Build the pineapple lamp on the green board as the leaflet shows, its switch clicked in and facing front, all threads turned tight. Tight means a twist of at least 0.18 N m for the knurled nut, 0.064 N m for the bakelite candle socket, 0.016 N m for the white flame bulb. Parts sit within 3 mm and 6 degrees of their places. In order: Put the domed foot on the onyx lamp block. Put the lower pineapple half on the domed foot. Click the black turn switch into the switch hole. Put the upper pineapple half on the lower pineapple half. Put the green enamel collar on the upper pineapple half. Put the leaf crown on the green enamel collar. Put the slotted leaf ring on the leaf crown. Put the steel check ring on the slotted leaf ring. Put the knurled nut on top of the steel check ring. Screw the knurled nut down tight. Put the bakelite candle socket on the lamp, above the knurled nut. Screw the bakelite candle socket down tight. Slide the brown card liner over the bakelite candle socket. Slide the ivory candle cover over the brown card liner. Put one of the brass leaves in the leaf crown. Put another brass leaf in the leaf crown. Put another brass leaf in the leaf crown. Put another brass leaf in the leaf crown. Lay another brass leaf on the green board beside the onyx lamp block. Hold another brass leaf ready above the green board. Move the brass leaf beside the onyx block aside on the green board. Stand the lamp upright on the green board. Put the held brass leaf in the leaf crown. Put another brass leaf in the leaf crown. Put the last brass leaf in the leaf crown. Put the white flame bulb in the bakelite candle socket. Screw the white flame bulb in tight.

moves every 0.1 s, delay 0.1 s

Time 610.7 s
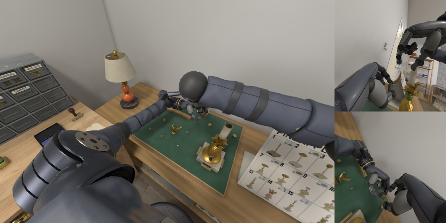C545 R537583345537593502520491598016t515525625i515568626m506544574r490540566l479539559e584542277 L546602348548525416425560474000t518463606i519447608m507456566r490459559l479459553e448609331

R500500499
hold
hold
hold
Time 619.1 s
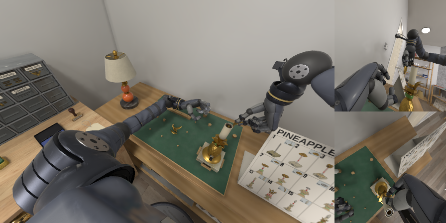C545 R569583324440577522570564469000t515537624i516553626m506544571r490540564l478539558e615540250 L546602348548525416425560474012t518472606i517434608m507457574r490460566l479461559e447609331

R499518487497509504500
R499515491498506503500
R500511494498503502500
R500505497499501501500
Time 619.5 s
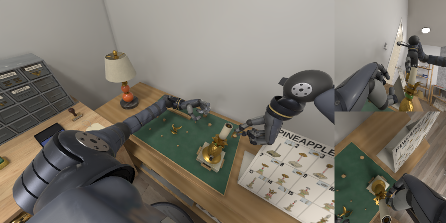C545 R569590318439574528561566457000t515537624i516553626m506544571r490540564l478539558e619545245 L546602348548525416425560474012t518472606i517434608m507457574r490460566l479461559e447609331

hold
hold
hold
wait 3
R497500499500501500500
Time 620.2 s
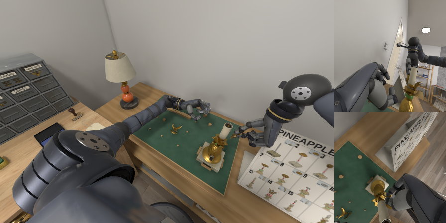C545 R569592317439574528560567456000t515537624i516553626m506544571r490540564l478539558e619546245 L546602348548525416425560474012t518472606i517434608m507457574r490460566l479461559e447609331

R494501498500502501500
R493502497500503502500
R493502496499504502500
R493502496499503501500
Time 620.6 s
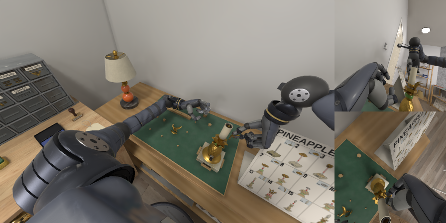C545 R567592317439573530557568453000t515537624i516553626m506544571r490540564l478539558e619546245 L546602348549525416425560474012t518472606i517434608m507457574r490460566l479461559e448609331

R493502497499503501500
R495501498
R497500498500501501500
R498500499
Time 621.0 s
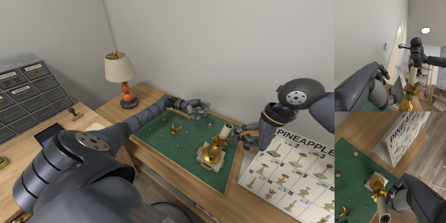C545 R564593315439573532555568451000t515537624i516553626m506544571r490540564l478539558e619547245 L546602348549525416425560474012t518472606i517434608m507457574r490460566l479461559e448609331

hold
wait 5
R500501499
R500502499
R501503499
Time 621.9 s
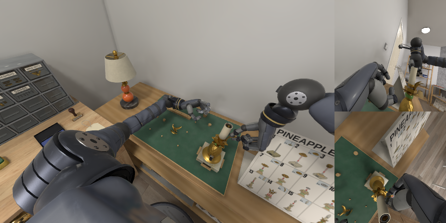C545 R564593315439572532554568451000t515537624i516553626m506544571r490540564l478539558e619547245 L546602348548525416425560474012t518472606i517434608m507457574r490460566l479461559e447609331

R501504500
R500504500
R500503500
R500502500
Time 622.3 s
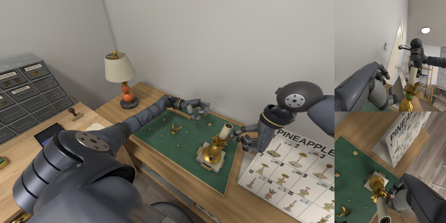C545 R564594315439572532554568451000t515537624i516553626m506544571r490540564l478539558e620548244 L546602348548525416425560474012t518472606i517434608m507457574r490460566l479461559e447609331

hold
R500501500
hold
hold
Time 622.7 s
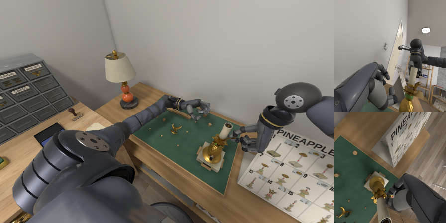C545 R564595315439572532554568451000t515537624i516553626m506544571r490540564l478539558e620549244 L546602348549525416425560474012t518472606i517434608m507457574r490460566l479461559e447609331

hold
hold
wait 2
R500501499
R500502499
